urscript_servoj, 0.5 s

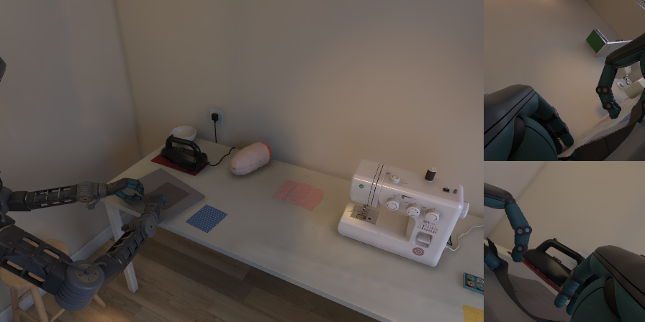R joints 45 46 -75 93 -145 -6 -157, 587 -67 779, 43 51 -74, 48 56 67, 18, tips 15 30 124, 22 63 126, 4 64 125, -13 63 122. L joints -5 13 -25 106 -14 -8 24, 551 50 784, 71 -32 -62, -57 25 -78, 18, tips 15 -31 124, 21 -65 126, 4 -64 125, -13 -66 122. Torso joints 265. Base. Camera 233 -1182 1735, 49 68 -54, 82 -58 0
servoj([0.7830, 0.8069, -1.3068, 1.6220, -2.5276, -0.1058, -2.7477]) # right
rq_move(206) # right
set_thumb([0.015, 0.030, 0.124]) # right
set_index([0.022, 0.063, 0.126]) # right
set_middle([0.004, 0.064, 0.125]) # right
set_ring([-0.013, 0.063, 0.122]) # right
servoj([-0.0808, 0.2289, -0.4330, 1.8447, -0.2368, -0.1359, 0.4140]) # left
rq_move(208) # left
set_thumb([0.015, -0.031, 0.124]) # left
set_index([0.021, -0.065, 0.126]) # left
set_middle([0.004, -0.064, 0.125]) # left
set_ring([-0.013, -0.066, 0.122]) # left
set_torso([0.265])
set_base([0.000, 0.000, 0.0000])

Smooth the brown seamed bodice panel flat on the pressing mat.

servoj([0.6858, 0.9195, -1.2395, 1.7549, -2.5296, -0.1120, -2.7753]) # right
rq_move(180) # right
set_thumb([0.015, 0.025, 0.124]) # right
set_index([0.021, 0.068, 0.125]) # right
set_middle([0.004, 0.069, 0.125]) # right
set_ring([-0.013, 0.068, 0.121]) # right
servoj([-0.2059, 0.2227, -0.4228, 1.9612, -0.2698, -0.1433, 0.3875]) # left
rq_move(182) # left
set_thumb([0.015, -0.025, 0.124]) # left
set_index([0.021, -0.069, 0.125]) # left
set_middle([0.004, -0.068, 0.125]) # left
set_ring([-0.013, -0.068, 0.122]) # left
set_base([0.000, 0.000, -0.0002])
